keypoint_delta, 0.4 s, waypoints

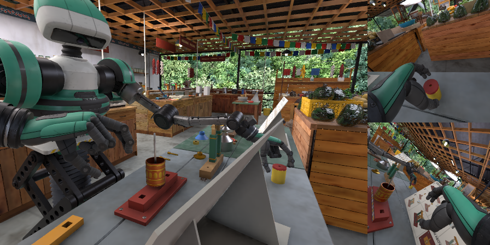R -138 139 345, 53 81 26, 73 -59 34, 56, tips 15 12 124, 24 82 125, 6 83 125, -10 40 66, -21 39 60. L 342 279 640, 22 91 -36, -98 20 -10, 67, tips 15 -6 124, 24 -88 125, 6 -88 125, -10 -40 66, -21 -39 60. Base. Camera 336, 0 19 98, 100 -1 0

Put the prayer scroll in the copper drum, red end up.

R500500500497503498503497501t500499500i500500500m500500500r500500500l500500500 L500500500514497502486503499t500493500i500509500m500509500r500500500l500500500 B500500500
